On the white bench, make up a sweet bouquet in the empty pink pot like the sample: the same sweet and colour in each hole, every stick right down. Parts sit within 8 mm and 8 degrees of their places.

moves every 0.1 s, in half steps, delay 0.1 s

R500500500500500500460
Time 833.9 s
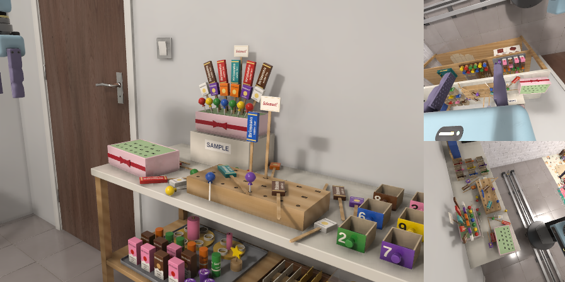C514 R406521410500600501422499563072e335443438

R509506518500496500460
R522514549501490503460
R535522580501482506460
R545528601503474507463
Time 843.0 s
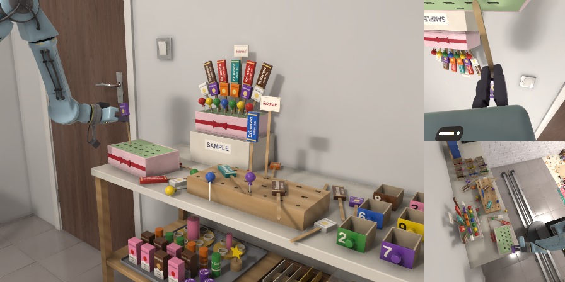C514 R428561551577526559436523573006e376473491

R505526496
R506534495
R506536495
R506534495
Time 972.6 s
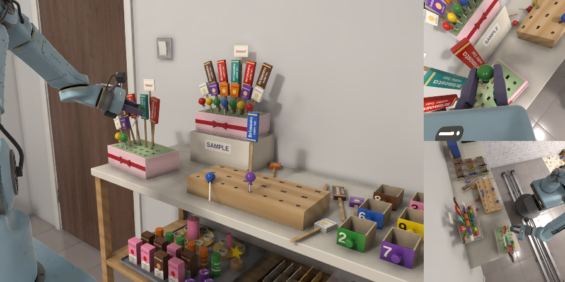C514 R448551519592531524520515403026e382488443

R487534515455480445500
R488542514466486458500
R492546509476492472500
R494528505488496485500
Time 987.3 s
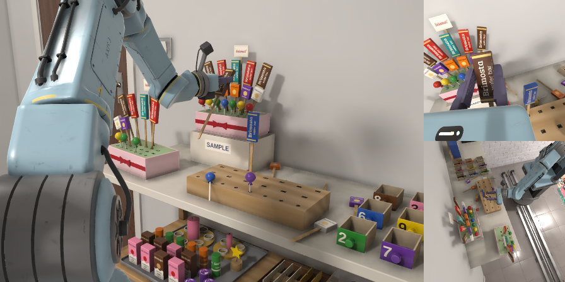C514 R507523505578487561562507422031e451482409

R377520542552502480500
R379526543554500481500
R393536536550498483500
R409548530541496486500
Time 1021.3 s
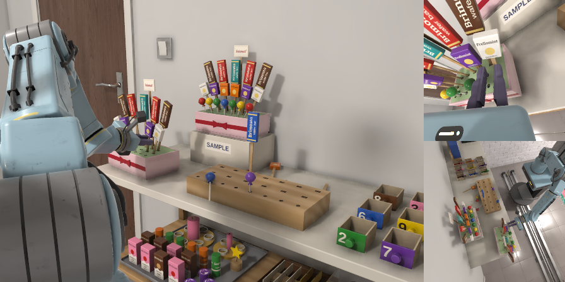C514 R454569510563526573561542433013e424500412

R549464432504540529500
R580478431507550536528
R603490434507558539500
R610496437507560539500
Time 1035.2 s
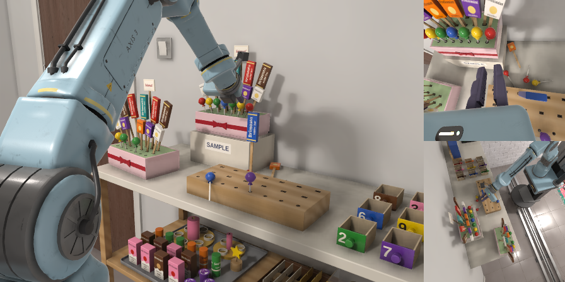C514 R516538514536554576591500458013e468472410

B500549500
B500538500
B500524500
hold
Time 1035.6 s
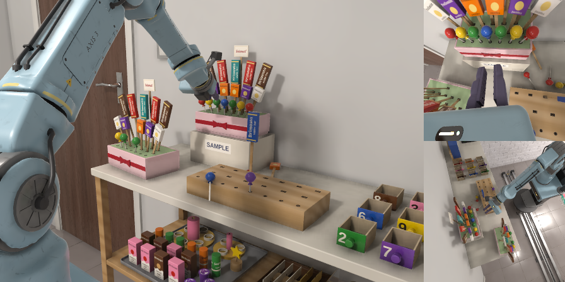C514 R500538527536555576591500458013e454472421

hold
hold
hold
hold
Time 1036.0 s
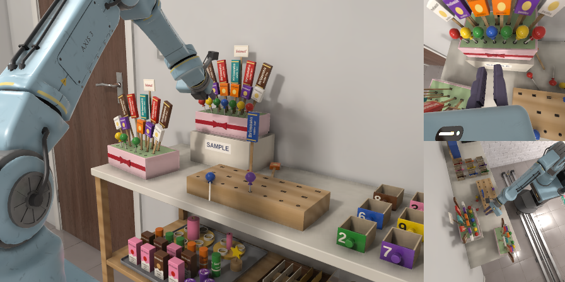C514 R500538527536554576591500458013e454472421

hold
R533500498499498504500
R571500495497494508500
R606504490496492509500
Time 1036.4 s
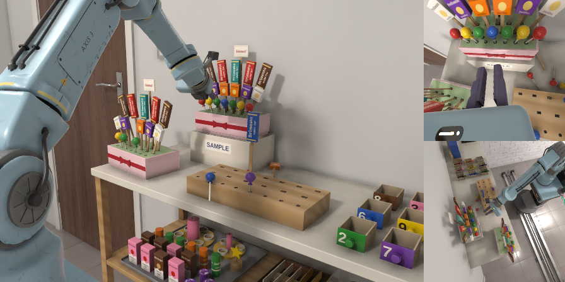C514 R504538527534555576591501459013e459474421

R614508485496490509500
R621516483497490512500
R623526479497490512500
R616544479497490512500
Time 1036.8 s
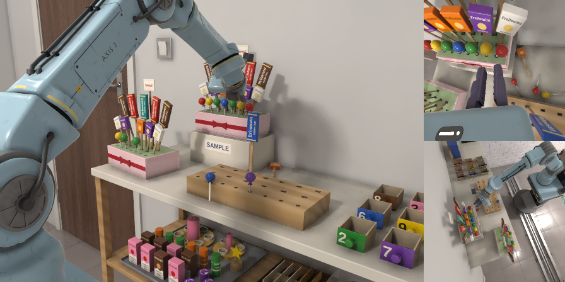C514 R533541523522561576594509466013e476483421

R604560479497492512500
R583584477495492511500
R562604477494492513500
R535618480491494513500
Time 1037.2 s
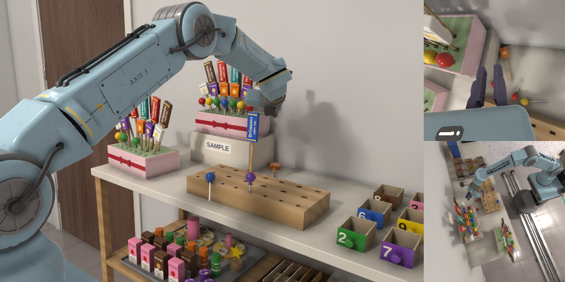C514 R550555518513564576594515471013e493501422

R513622485490496510500
R495612489492494509500e527560504
R490596493494494505500
R488572504496496499500
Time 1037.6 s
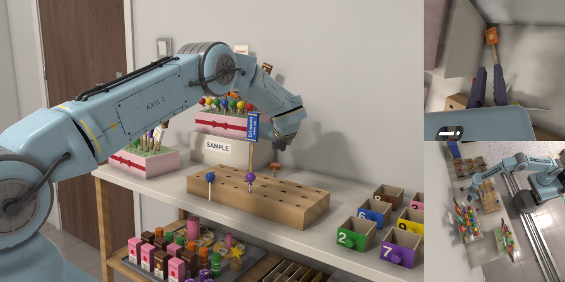C514 R552580515504569572594521474013e499515423

R487550513498500496500
R492526512
R498510503
hold
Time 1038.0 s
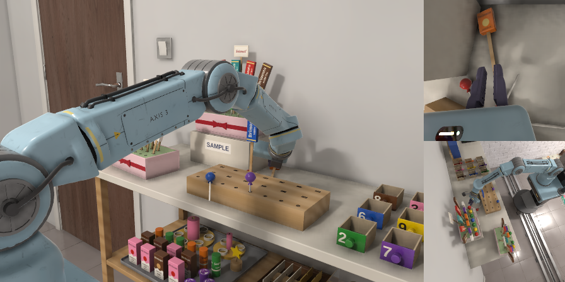C514 R550590517505570571595519474013e499519426

hold
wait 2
R503498499
hold
hold
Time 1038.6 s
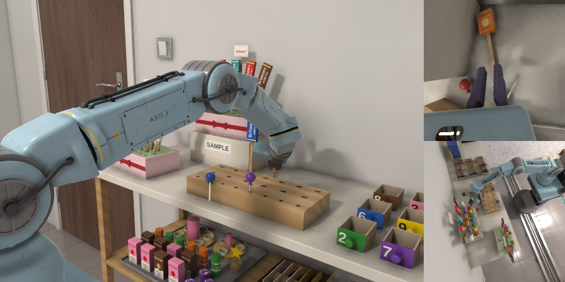C514 R551589517505570571595519474013e499519426

R501500498
hold
hold
R498506503
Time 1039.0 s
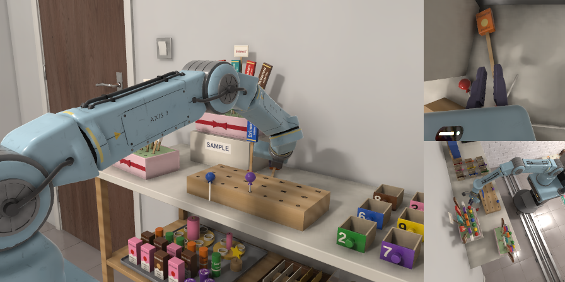C514 R551589517505570571595519474013e499519425

R496512509501498498500
R498524521
R501530530
R501530530
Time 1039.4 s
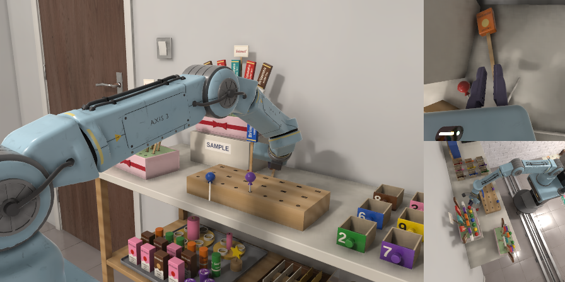C514 R551593520505570571595519475013e499526428

R499520523
R499512512
R500508507
hold
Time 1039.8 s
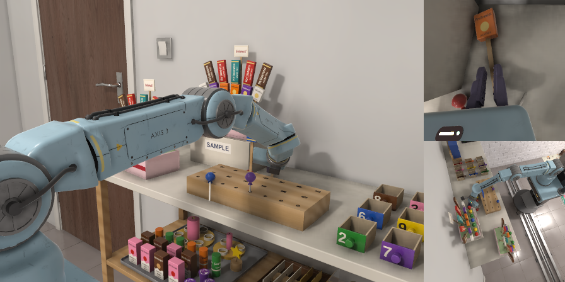C514 R551597524505570571595519475013e498533430

hold
hold
R500500500500500500487
hold
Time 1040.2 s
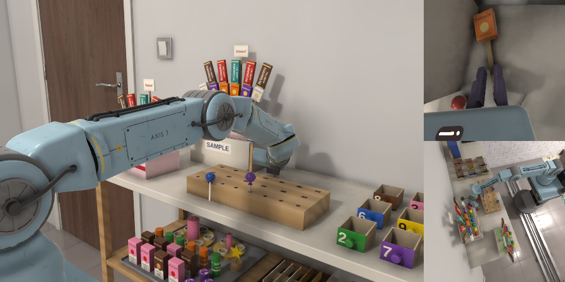C514 R551597524505570571595519475011e498533430

hold
hold
hold
hold
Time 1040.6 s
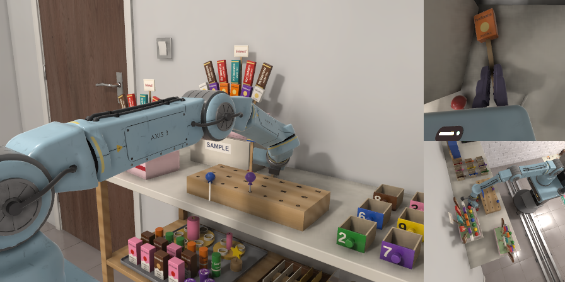C514 R551597524505570571595519475006e498533430

R500496500
R500490500
R500478500
R501466498
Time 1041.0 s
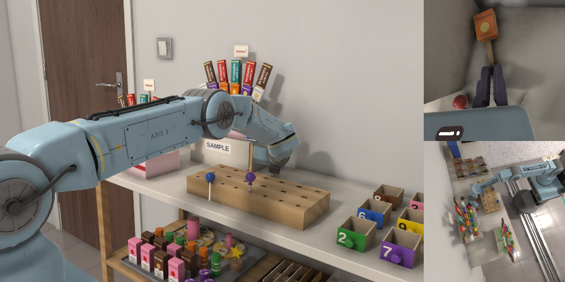C514 R551595524505570571595519475006e498532430

R501454498
R500450500
R502462501
R502482501
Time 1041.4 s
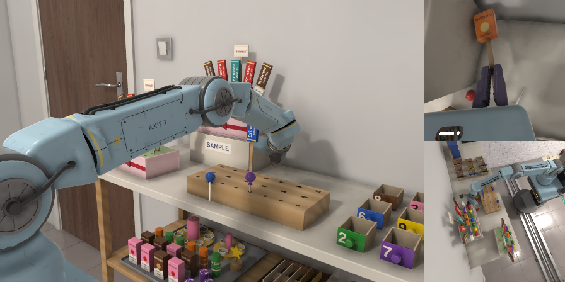C514 R551586524505570571595519475006e497526430

hold
hold
hold
R508472491511498505500
R517438482522498510500
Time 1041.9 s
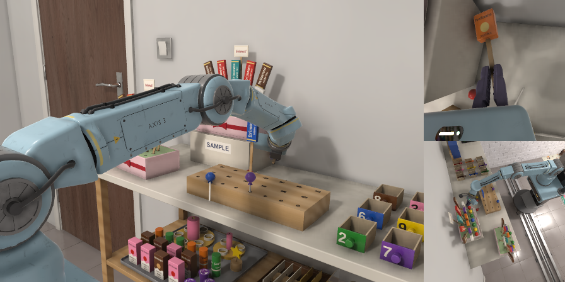C514 R551585524504570572595520475006e498524428

R516406472529504515500
R506392473529510517500e525410438
R497380472529514515500e516402434
R494376469527518514500e506400431
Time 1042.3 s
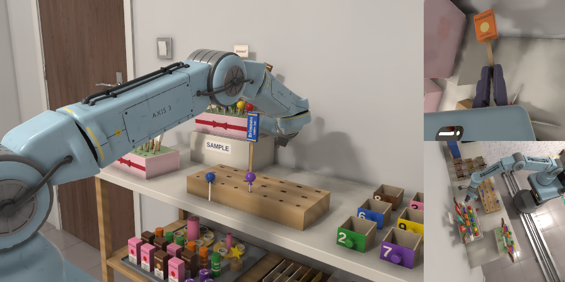C514 R554564519502553584591534476006e503506416

R478382468524522514500
R463390465520524513500
R441416465509522511500
R426442467502520508500
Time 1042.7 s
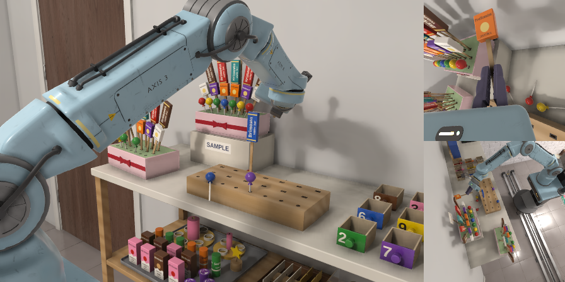C514 R545537511513540591581548467006e499484401

R415474469494516505500e445424467
R410504468488510504500e419432498
R404532471482508502500e405442523
R404554471477508499500
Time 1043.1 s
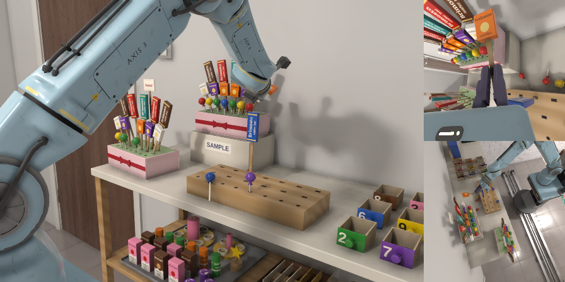C514 R528536505520546587577548457006e484469399

R414572470475508498500
R421580473475508498500
R429582473475508495500
R433582474476508493500
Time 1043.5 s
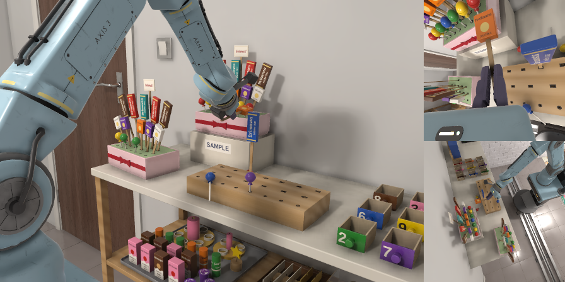C514 R510552498525561575574538445006e464466409

R441582477477510491500e423518556
R451584479478512490500e421530560
R462582481481512489500e415540565
R476566489488510489500e424544559
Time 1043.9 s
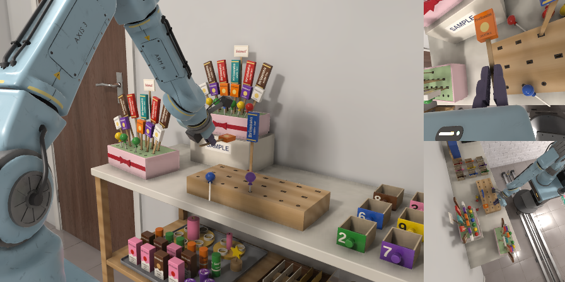C514 R498570493535571562572522434006e446472422

R490552493494506491500
R497548498496504495500
R499542502
R499532502500500500500
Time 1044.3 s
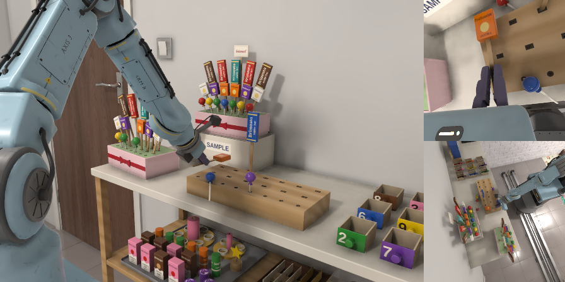C514 R496582491541572556570515430006e439480431

R500518500
R500508500
hold
R500500500
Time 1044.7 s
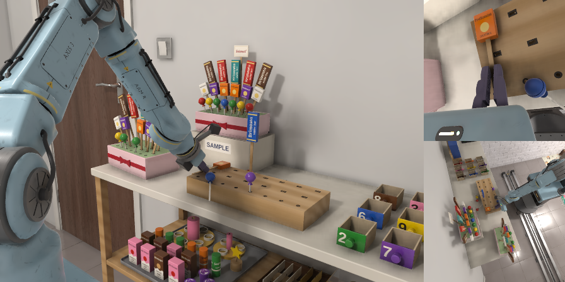C514 R496585491541572557570515430006e439482432

hold
R500500500500500500510
R500500500500500500508
hold
hold
